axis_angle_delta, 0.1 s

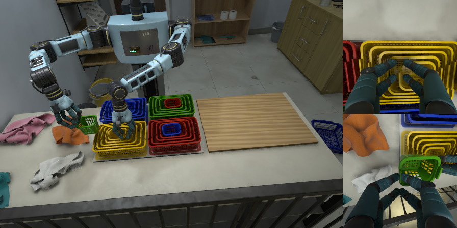R 562 -293 191, 20 20 -96, 1 98 21, 0, tips 19 -6 131, 19 8 131, -19 5 130, -19 -6 130. L 565 -92 97, 21 -3 -98, -1 -100 3, 12, tips 19 14 131, 19 -14 131, -19 -15 131, -19 15 131. Base. Camera 1191 114 806, -72 2 -70, 7 100 -5

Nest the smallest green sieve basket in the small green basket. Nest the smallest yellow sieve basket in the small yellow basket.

right position: 0.0 0.0 0.0; thumb: 0.0 1.2 -0.6; index: 0.0 -2.1 -1.1; middle: 0.0 -1.7 -0.9; ring: 0.0 1.7 -0.9
left position: 0.0 0.5 0.7; rotation: 1.00 -0.04 0.00 4.4; gripper: 1.2; thumb: 0.0 0.0 0.0; index: 0.0 0.1 0.0; middle: 0.0 -0.1 0.0; ring: 0.0 0.0 0.0
base: 0.0 0.0 0.0
